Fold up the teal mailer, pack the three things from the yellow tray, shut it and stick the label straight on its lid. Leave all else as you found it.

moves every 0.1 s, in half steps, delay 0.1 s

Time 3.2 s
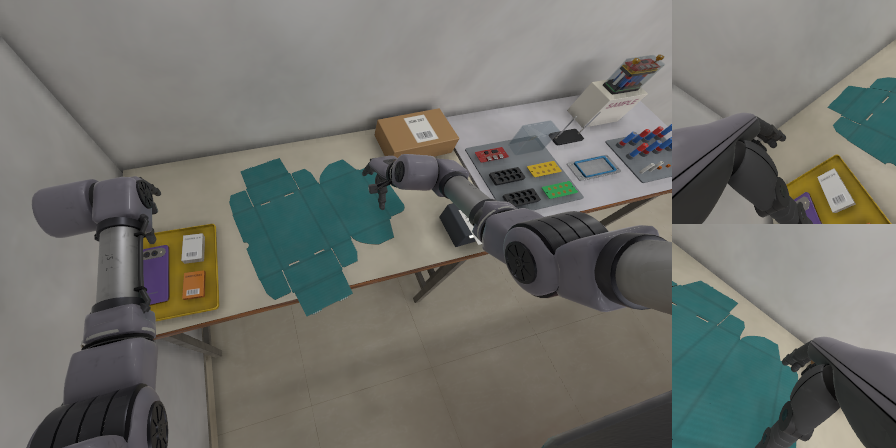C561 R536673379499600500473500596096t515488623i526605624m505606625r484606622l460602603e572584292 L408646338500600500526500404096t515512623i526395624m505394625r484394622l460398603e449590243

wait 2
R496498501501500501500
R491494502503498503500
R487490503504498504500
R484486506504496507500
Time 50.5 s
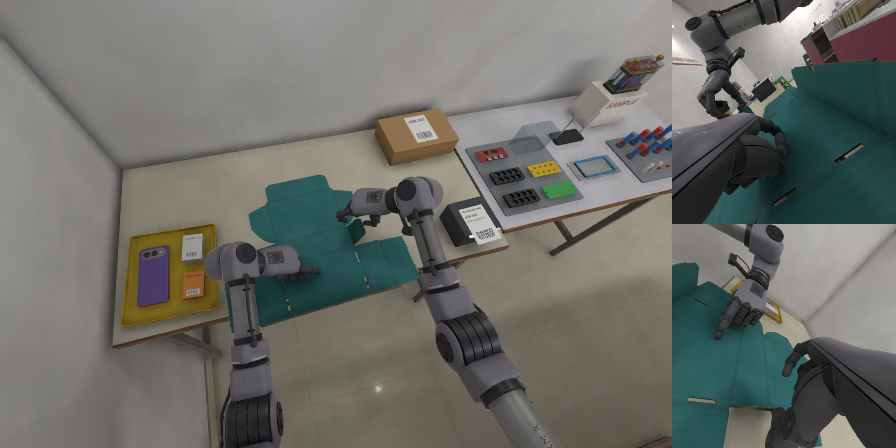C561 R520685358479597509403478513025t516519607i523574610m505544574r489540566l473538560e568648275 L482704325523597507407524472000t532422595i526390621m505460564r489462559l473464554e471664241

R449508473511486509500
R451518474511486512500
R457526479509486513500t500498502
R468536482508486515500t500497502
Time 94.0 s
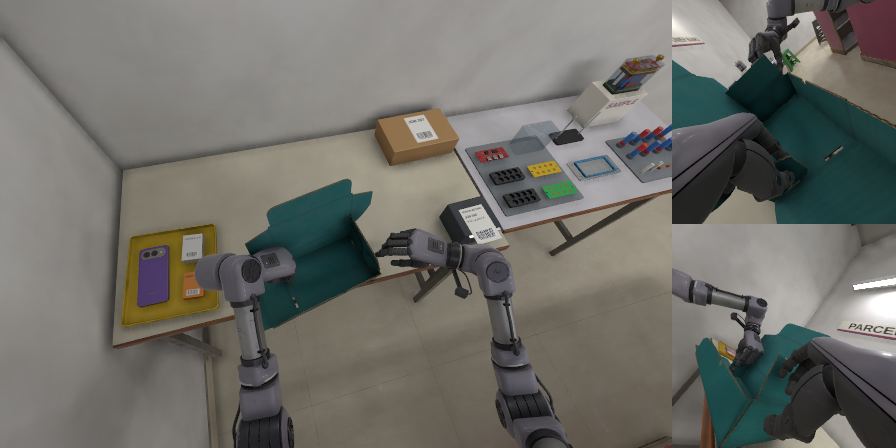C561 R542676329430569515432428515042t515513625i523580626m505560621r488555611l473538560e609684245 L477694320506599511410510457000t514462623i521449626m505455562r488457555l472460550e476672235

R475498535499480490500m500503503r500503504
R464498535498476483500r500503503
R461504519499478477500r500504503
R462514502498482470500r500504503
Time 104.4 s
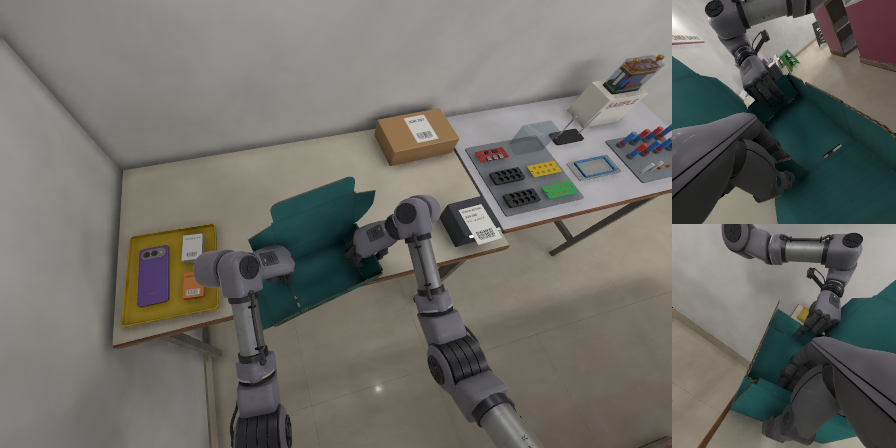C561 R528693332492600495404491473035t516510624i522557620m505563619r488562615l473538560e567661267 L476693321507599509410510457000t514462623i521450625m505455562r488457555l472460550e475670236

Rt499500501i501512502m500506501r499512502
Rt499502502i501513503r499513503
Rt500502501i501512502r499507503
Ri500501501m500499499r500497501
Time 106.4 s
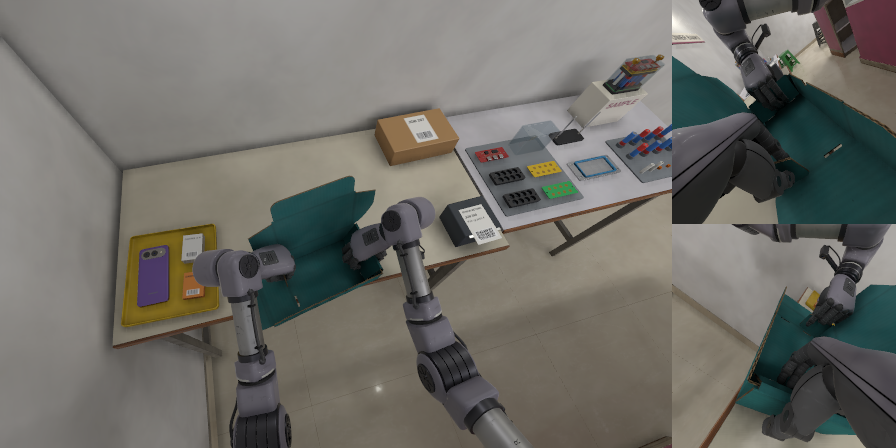C561 R529694332507600503403507476043t516511625i522568623m505571620r487575618l473539560e562663264 L476693321507599509410510457000t514462623i521450625m505455562r488457555l472460550e475670237

Rt504525499i499486495r501487497
Rt504525497i499486495m500493502r501487496
R507508496497502500500t504527495i499486494m500487494r501487495
Rt505532492i499487494m500487493r501488494
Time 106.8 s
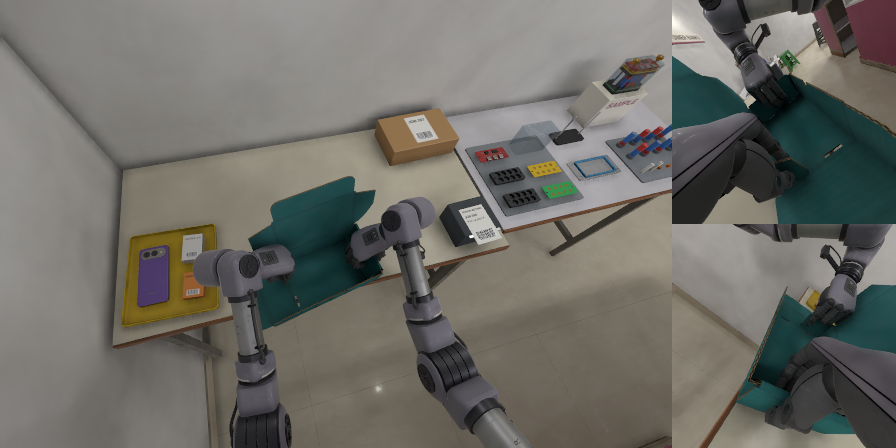C561 R530694332507600503403508476023t517522626i521556620m505563622r488562616l473539561e562663264 L476693321507599509410510457000t514462623i521450625m505455562r488457555l472460550e475670237

Ri499488493m500487493r501488494
Ri499488492m500488492r501488493l500499499
Ri499488492m500489492r501489493
Ri499489492m500489492r501489493
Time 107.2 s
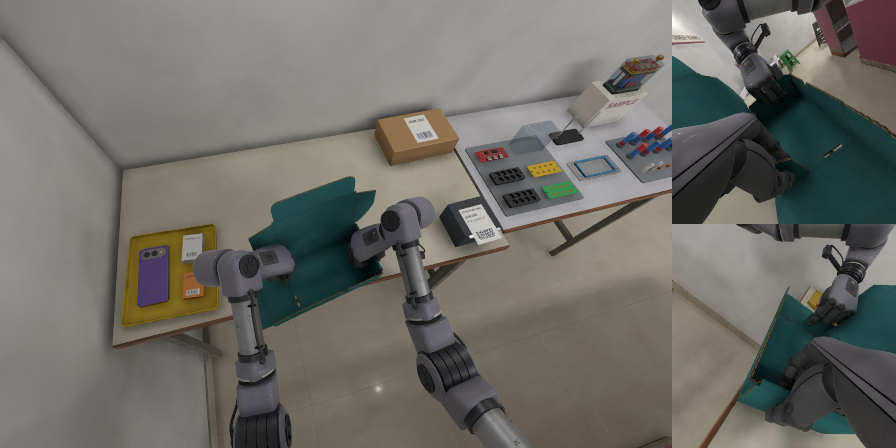C561 R530694332508600504404508475012t517523626i521547615m505552616r488554612l473540561e562663264 L476693321507599509410510457000t514462623i521450625m505455562r488457555l472460550e475670237

R503508497
hold
hold
Rt505531492i499489491m500489491r501489492
Rt505532491
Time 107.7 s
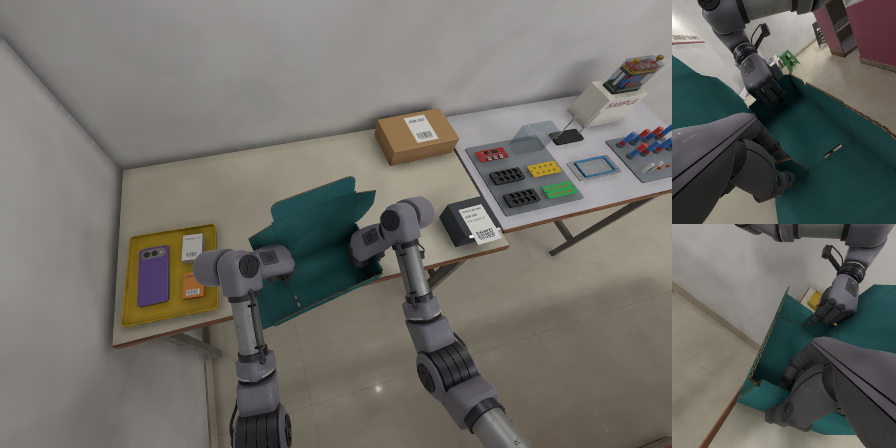C561 R530694332508600503404508475011t517522627i521546614m505551615r489552611l473539561e562662264 L476693321507599509410510457000t514462623i521450625m505455562r488457555l472460550e475670237

Ri499490492
Rm500491493
Rr501491493
Ri499491493
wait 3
R506502498
R506498498
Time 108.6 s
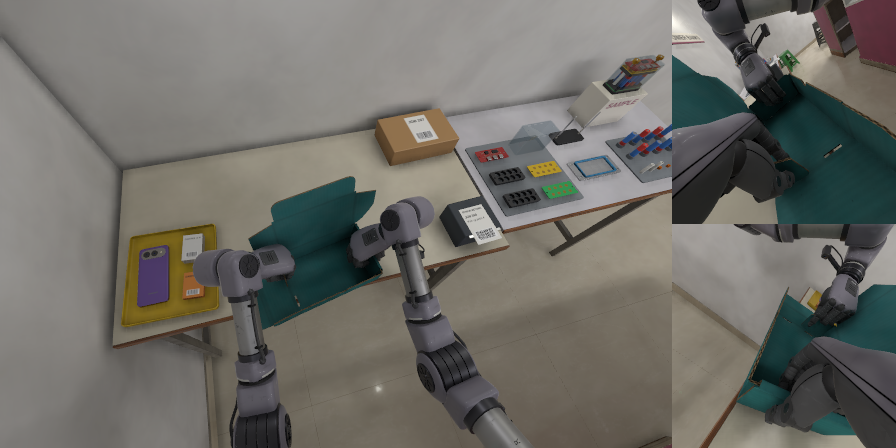C561 R530694332508600503404508475010t517522627i520545613m505550614r489551610l473539561e562662264 L476693321507599509410510457000t514462623i521450625m505455562r488457555l472460550e475670237

R504498499
hold
hold
R500500500
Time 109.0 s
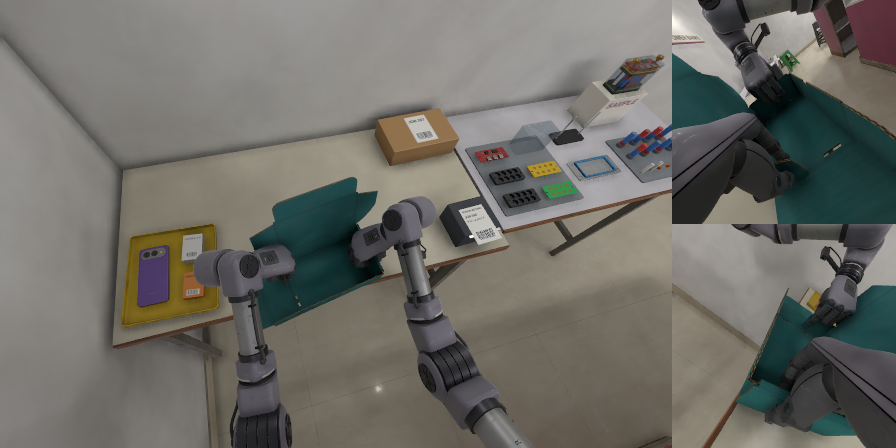C561 R530694332507600502403508475010t517522627i520544612m505549613r489550609l473539561e562662264 L476693321507599509410510457000t513462623i521451625m505455562r488457555l472460550e475670237

hold
Rm500493495
hold
hold
Ri499490491m500490491r501490492
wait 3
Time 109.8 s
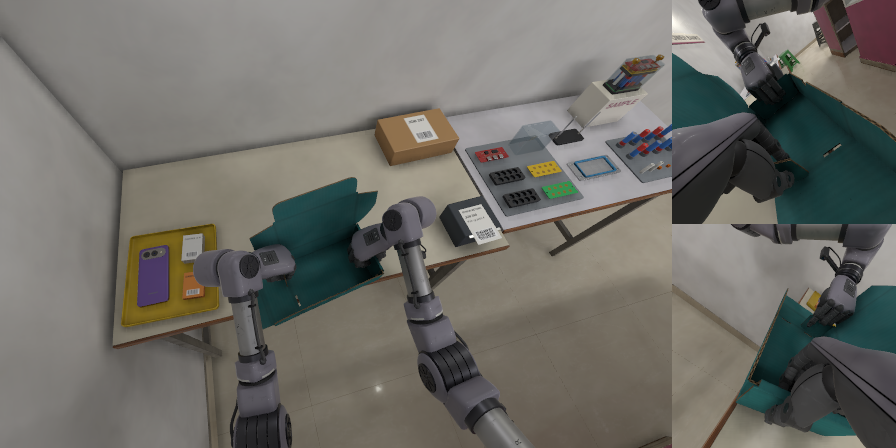C561 R530694332507600502403507475009t517521627i520543611m505548612r489549608l473539560e562662264 L476693321507599509410510457000t513462623i521451625m505455562r488457555l472460550e475670237

hold
hold
Lt506479492i498521489
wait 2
R500506500t503520496i500493494m500493495r500494495
R501512499
R501514499i500494495m500494495
R501520499r500494496
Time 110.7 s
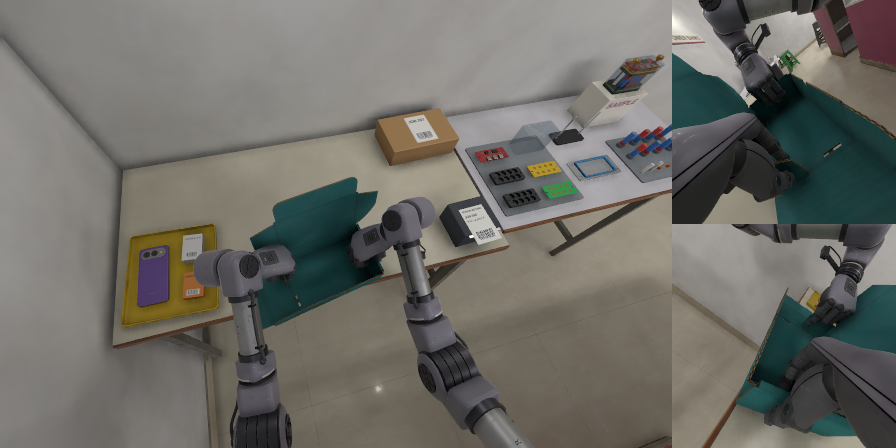C561 R530694332507600502403507476010t517520627i520542610m505547611r489549608l473539560e562663264 L476693321507599509410510457000t514462623i521451625m505455562r488457555l472460550e475670237

R504524499
R504528499499504501500t503518497i500496497
R506532498
R506534498
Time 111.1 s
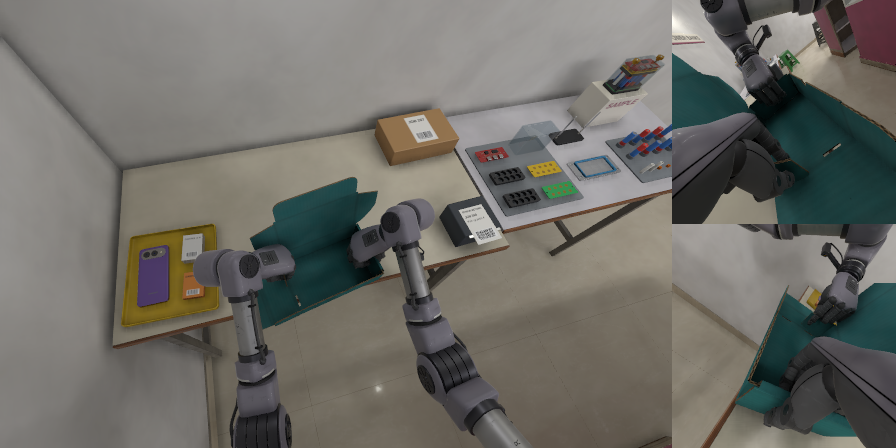C561 R529696332507600503403508476009t517518626i520540608m505545608r489547605l473539560e562663263 L476693321507599509410510457000t514462623i521451625m505455562r488457555l472460550e475670237

R507532496
hold
Rt502516498m500498499
Rr500498499
hold
R509528495
R509532495
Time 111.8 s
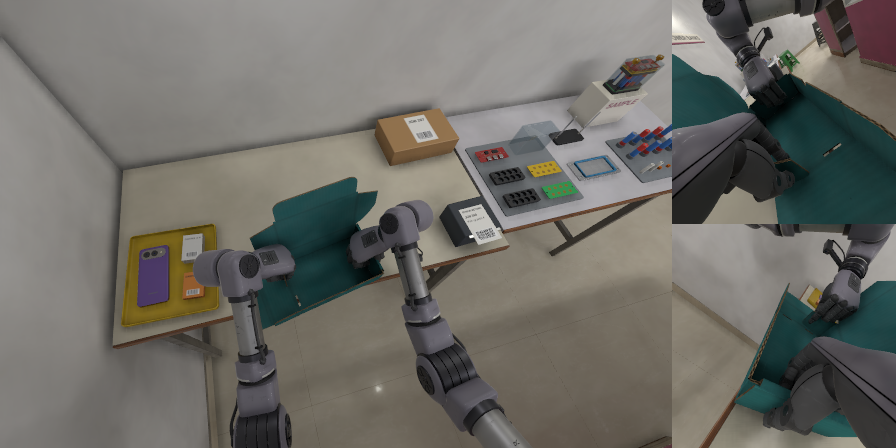C561 R529697332507600504403508476010t517518626i520540608m505545607r489547605l473539560e562664263 L476693321507599509410510457000t514462623i521451625m505455562r488457555l472460550e475670236

hold
Rt502514499
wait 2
R510532494
R510536494
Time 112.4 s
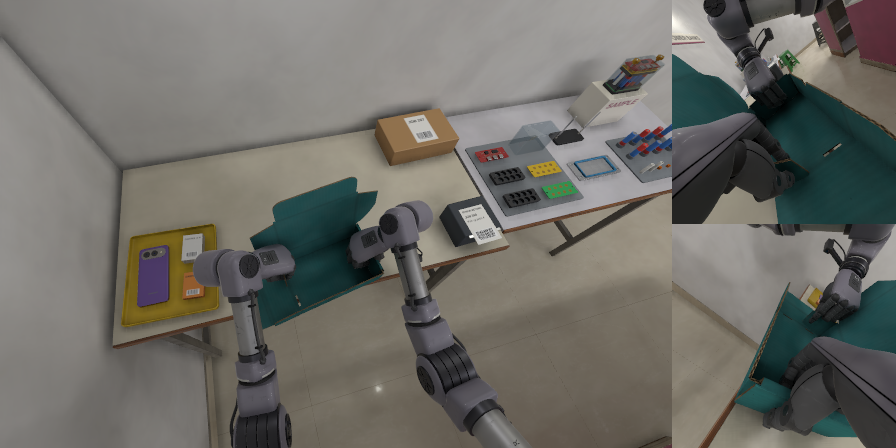C561 R529697332507600504403508476010t517517626i520540608m505545607r489547604l473539560e562664263 L476693321507599509410510457000t514462623i521451625m505455562r488457555l472460550e475670236

R510536494t501511499
hold
hold
R510536494 Lt506478491
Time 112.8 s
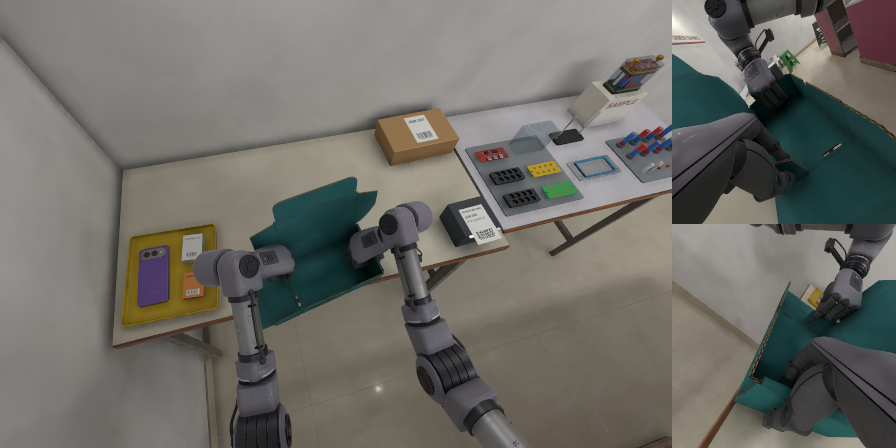C561 R529698332507600504403508476011t517517626i520540608m505545607r489547604l473540559e562664263 L476693321507599509410510457000t514462623i521451625m505455562r488457555l472460550e475670236

R510540494
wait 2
R512540492
R512544492
Ri500498499
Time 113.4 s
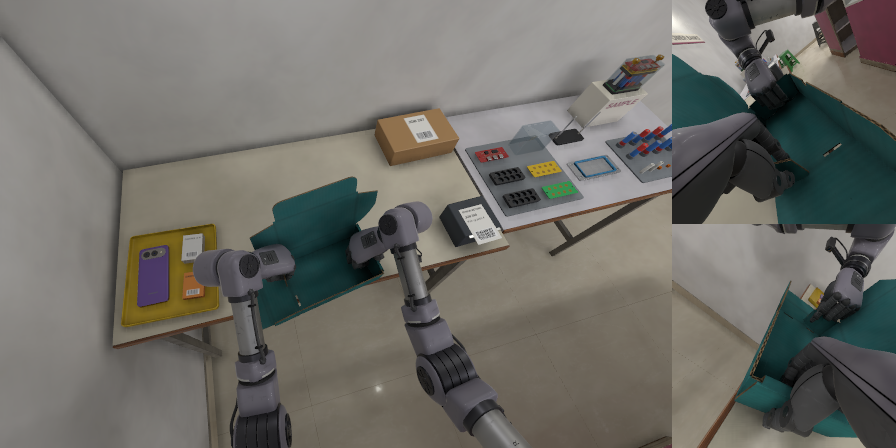C561 R529698333507600505403508476011t517517626i520540608m505545607r489547604l472540559e562664262 L476693321507599509410510457000t514462623i521451625m505455562r488457555l472460550e475670236

Rt501507500
Rl500499501
hold
R512542492t501511500i500502503m500505504r500506504
Ri500506505
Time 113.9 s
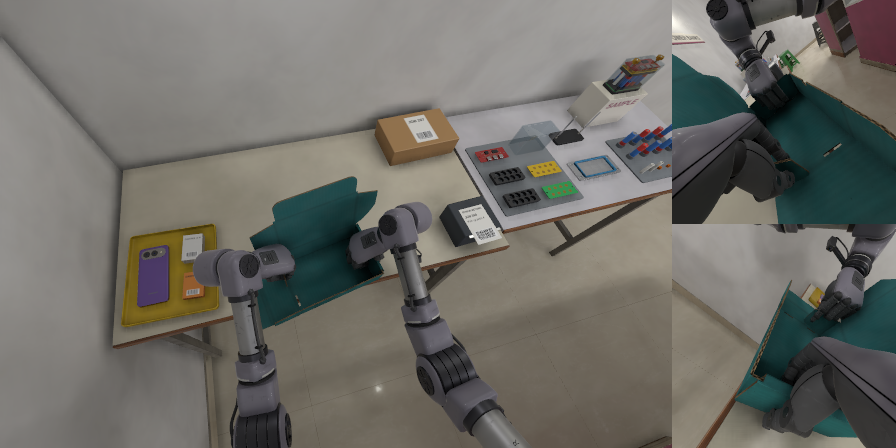C561 R529699333507600505403508476012t517516626i520540608m505545607r489547605l472541558e562664262 L476693321507599509410510457000t514462623i521451625m505455562r488457555l472460550e475670236

Rt502512500i501506504m500506505r500506504
Rt502512499i500506504m500506504r500506504l500498501
R508538491t502513499i500505503m500506504r500506503
Rt502514499i500501502m500505504r500506503
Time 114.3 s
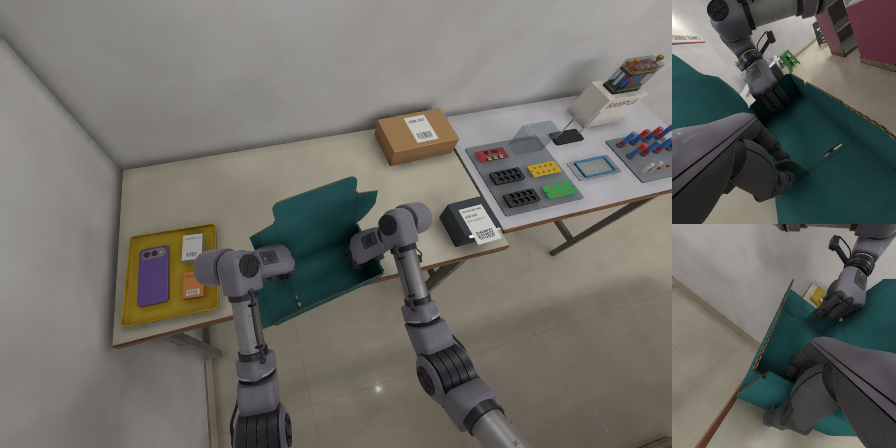C561 R529699333507600506404509475016t518519626i521548614m505553613r488555611l472542557e562664262 L476693321507599509410510457000t514462623i521451625m505455562r488457555l472460550e475670236

Rt501508499r500504503
hold
hold
hold
R508526491i500502503m500503504r500503503
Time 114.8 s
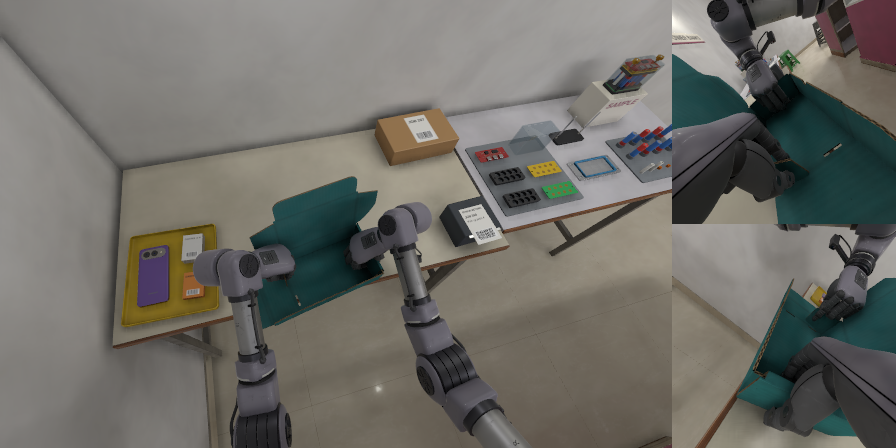C561 R529699333508600506404509475019t518519626i521548615m505557617r488560614l472542556e562664262 L476693321507599509410510457000t514462623i521451625m505455562r488457555l472460550e475670236

R510518491
R512510492i500503503m500503503
R513500494i500503503
R513492497i500503503m500501501
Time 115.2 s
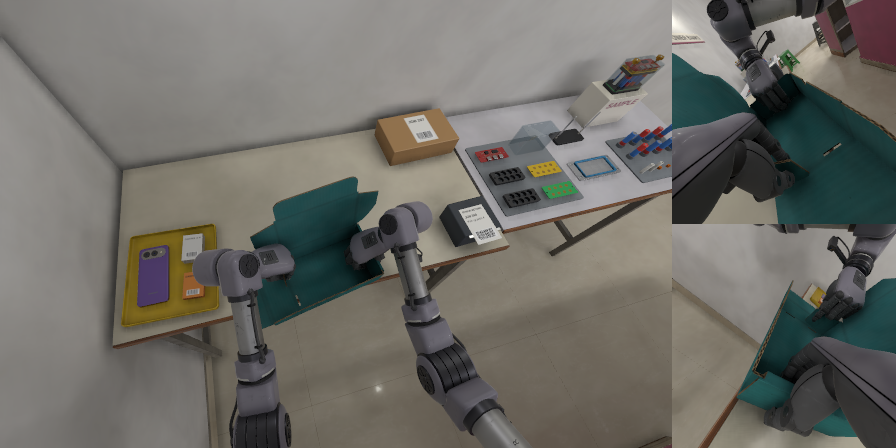C561 R530699332507600504403508475021t517519626i521551619m505560621r488563617l472542557e562664263 L476693321507599509410510457000t514462623i521451625m505454562r488457555l472460550e475670237

R511484498496506501500i500503503
R508480501
R507482502
R506488500
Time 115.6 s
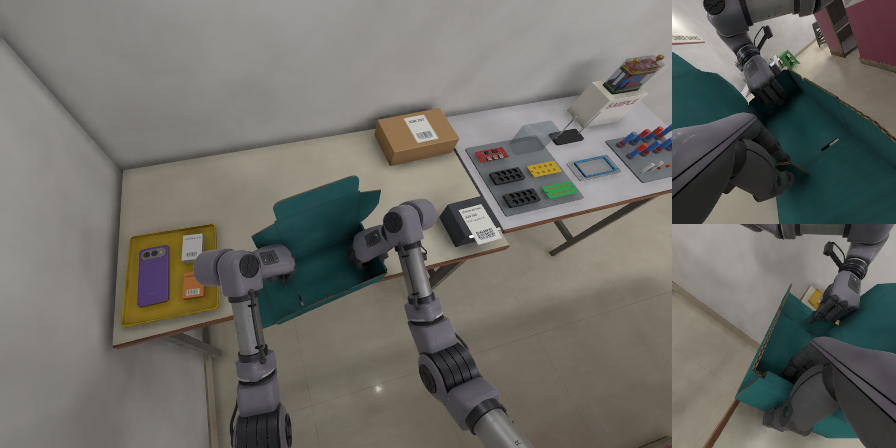C561 R531695332508600503403508476025t518518626i521555622m505561622r488563617l472541559e563664263 L476693321507599509410510457000t513461623i521451625m505454562r488457555l472460550e475670237

hold
hold
hold
Rt502520499i499487494m500487493r501489496 Lt508478491i499519490
Rt502522498i499487493r501488494
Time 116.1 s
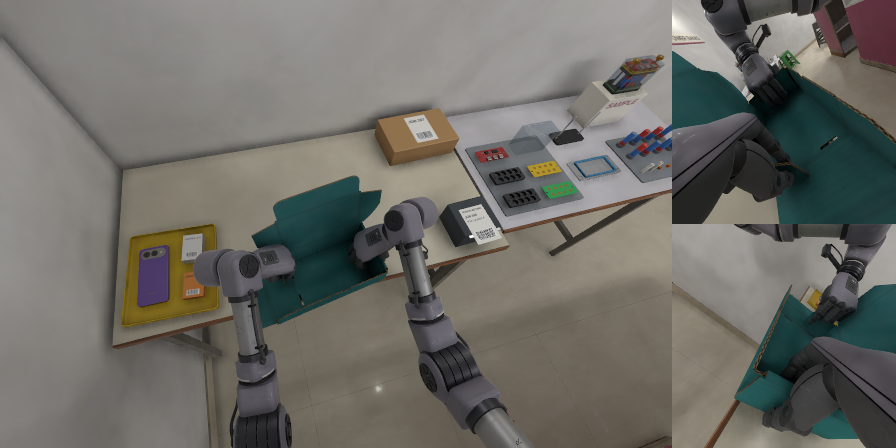C561 R532695332508600502403508476025t518518626i521555622m505561622r488563617l472541559e563663264 L476693321507599509410510457000t513461623i521451625m505454562r488457555l472460550e475670237

Ri499487493m500488492r501488494
Rt502520498i499488492m500489491r501489493
Ri499488492m500489491r501489492
Ri499488491m500490490r501490492
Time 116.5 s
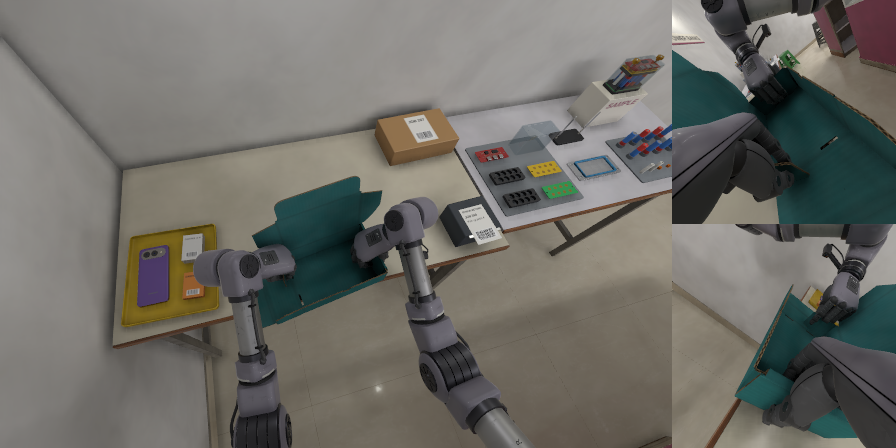C561 R532695332509600502403509475010t519519627i520543616m505546612r489548610l472542559e563663264 L476693321507599509410510457000t513461623i521451625m505454562r488457555l472460550e475670237

Ri499489491m500491490r501490491
hold
R503498503m500491490r501491491
Rm500491490
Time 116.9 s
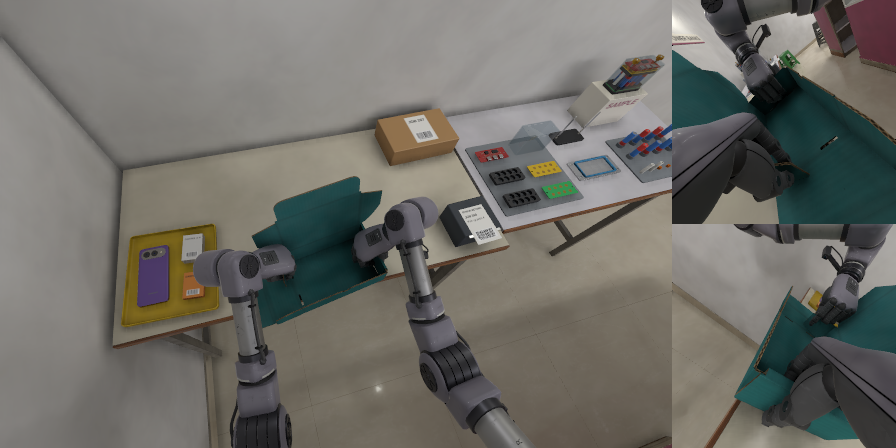C561 R532695332507600501404508475006t519518627i520537613m505541608r489543606l472542559e563663264 L476693321507599509410510457000t513461623i521451625m505454562r488457555l472460550e475670237

Rm500491490
Ri500493494m500491490
Rm500494494r501492493
R504506502t501513499m500496496r500494495l500499499
R504512502
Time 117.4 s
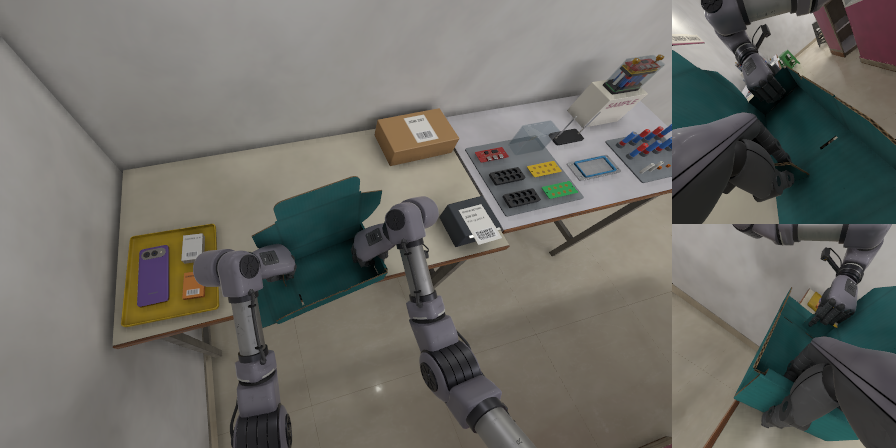C561 R532694332507600501404507475007t519517627i520536612m505541606r489542605l472541559e563663264 L476693321507599509410510457000t513461623i521451625m505454562r488457555l472460550e475670237

R504516502t501514499
R504518502r500494496
R503522500
R501522499
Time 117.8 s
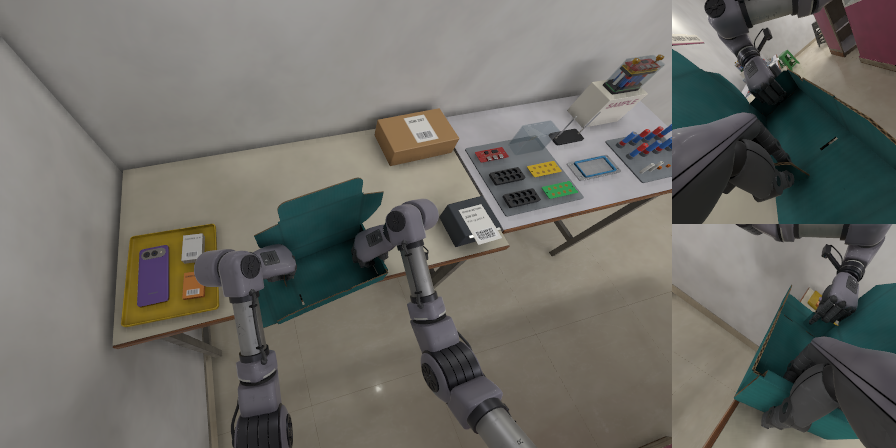C561 R532697332505600502403506475007t519516627i520536612m505541606r489543604l472541558e564663264 L477693321507599509410510457000t513462623i521452625m505454562r488457555l472460550e475670237

R501522499
R501526499 Lt509477490
R503524497
hold
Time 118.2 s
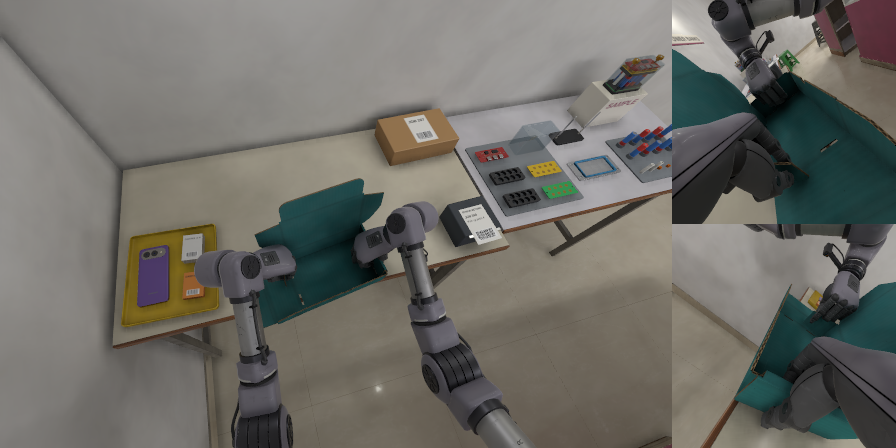C561 R532698333504600504403505475007t519516627i520536612m505541605r489543604l472541557e564664263 L477693321507599510410510457000t513462623i521452625m505454562r488457556l472460550e475670236

hold
R502526496
R502530496
hold
hold
R504534496
R504538496
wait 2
R503542495
R503546495t500509500r500496498
Rm500497499
Ri500495496
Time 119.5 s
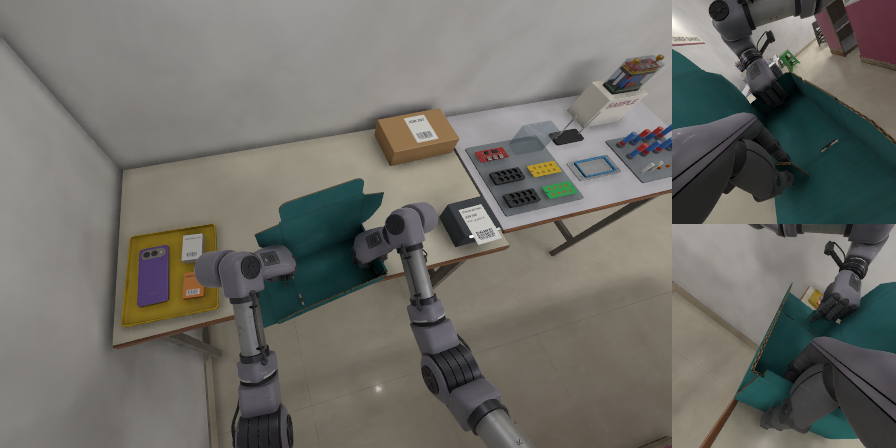C561 R531699333505600504403506475009t519515627i520536611m505541605r489543604l472541557e564665263 L477693321507599510410511457000t513462623i521452625m505454562r488457556l472460550e475671236

hold
hold
Rt499492498i501508505m500506506r500506505 Lt510477490
Rt499488498
Rt498485498i501508505m500507506r499507505l500500501
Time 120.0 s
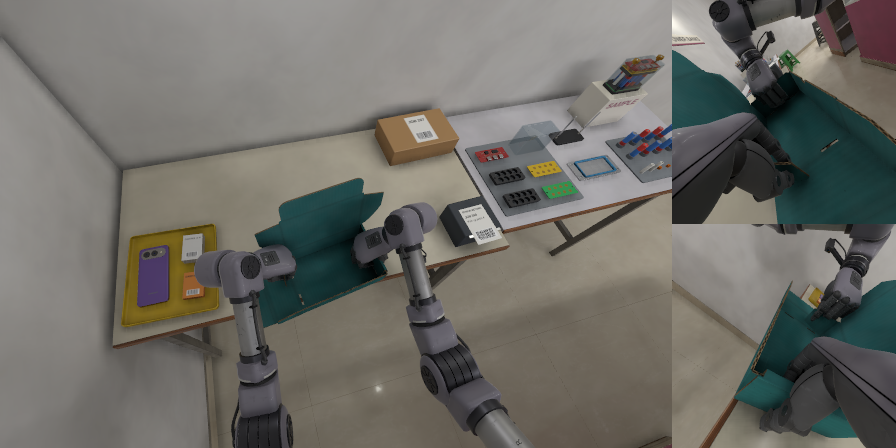C561 R531699333506600505403507476014t520513626i520540613m505544608r489545606l472541556e564665263 L477693321507599510410511457000t513462623i521452625m505454562r488457556l472460550e475671236

Rt497487498i500506504m500507505r499507505
R505536490t497492499i500502502m500507505r499507504
Rt498494499m500507505r499508504
Rt499499500i500499501m500505504r499507504
